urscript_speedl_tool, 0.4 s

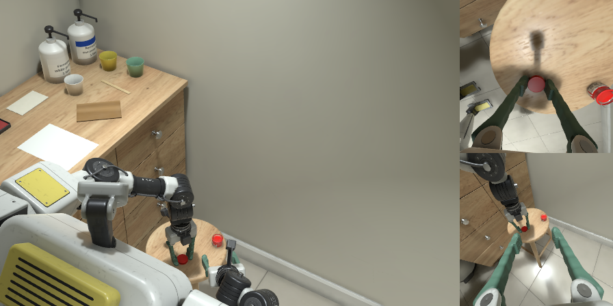R 10 1374 1111, -15 54 83, 98 0 17, 70. L -118 1603 1302, 0 100 0, 87 -1 50, 38. Camera 2068, 2 65 76, 100 -3 0

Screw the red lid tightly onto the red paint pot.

speedl(in_tool([0.000, 0.000, 0.000, 0.00, 0.00, 0.00]), a=5) # right
rq_move(111) # right
speedl(in_tool([0.000, 0.000, 0.000, 0.00, 0.00, 0.00]), a=5) # left
rq_move(198) # left
